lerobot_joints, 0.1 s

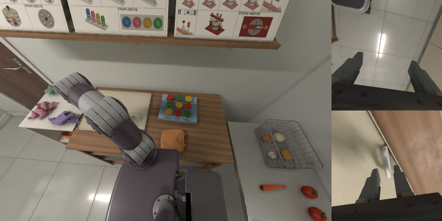R joints 33 30 45 79 0 25 -14, 390 -404 92, 1 -1 -100, 34 94 0, 30. L joints 43 16 33 100 0 31 -43, 323 432 191, 0 0 -100, 0 100 0, 94. Torso joints 805. Base. Head -86 57. Camera -53 -69 838, 4 -54 -84, -100 -7 0
{"right_j1.pos": 33.2, "right_j2.pos": 29.7, "right_j3.pos": 45.1, "right_j4.pos": 79.4, "right_j5.pos": 0.0, "right_j6.pos": 24.9, "right_j7.pos": -13.5, "right_grip.pos": 32, "left_j1.pos": 43.0, "left_j2.pos": 16.4, "left_j3.pos": 32.8, "left_j4.pos": 99.6, "left_j5.pos": 0.0, "left_j6.pos": 31.3, "left_j7.pos": -43.0, "left_grip.pos": 100, "t1.pos": 805.4, "forward.pos": 0.0, "left.pos": 0.0, "turn_left.pos": 0.0, "pan.pos": -85.9, "tilt.pos": 57.3}

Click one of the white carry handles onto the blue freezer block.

{"right_j1.pos": 33.3, "right_j2.pos": 31.4, "right_j3.pos": 45.3, "right_j4.pos": 78.3, "right_j5.pos": -0.1, "right_j6.pos": 24.2, "right_j7.pos": -13.1, "right_grip.pos": 32, "left_j1.pos": 42.9, "left_j2.pos": 16.4, "left_j3.pos": 32.8, "left_j4.pos": 99.6, "left_j5.pos": 0.0, "left_j6.pos": 31.3, "left_j7.pos": -42.9, "left_grip.pos": 100, "t1.pos": 805.3, "forward.pos": 0.0, "left.pos": 0.0, "turn_left.pos": 0.0, "pan.pos": -85.8, "tilt.pos": 57.3}
